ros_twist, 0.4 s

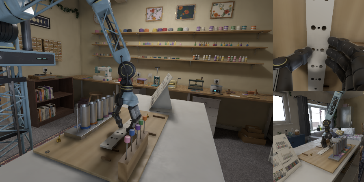R 703 215 44, 1 -2 -100, 100 10 1, 32, tips 0 -26 176, 30 29 178, 0 29 178, -30 29 178. Base. Camera 1042 -391 369, -42 88 -21, 90 44 5

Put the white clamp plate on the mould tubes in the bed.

twist: {linear: {x: 0.000, y: 0.000, z: 0.000}, angular: {x: 0.00, y: 0.00, z: 0.00}}
gripper: {position: 0.015}
thumb: {thumb_x: 0.000, thumb_y: 0.005, thumb_z: -0.003}
index: {index_x: 0.000, index_y: -0.003, index_z: -0.002}
middle: {middle_x: 0.000, middle_y: -0.005, middle_z: -0.002}
ring: {ring_x: 0.000, ring_y: -0.003, ring_z: -0.002}
cmd_vel: {linear: {x: 0.000, y: 0.000}, angular: {z: 0.000}}
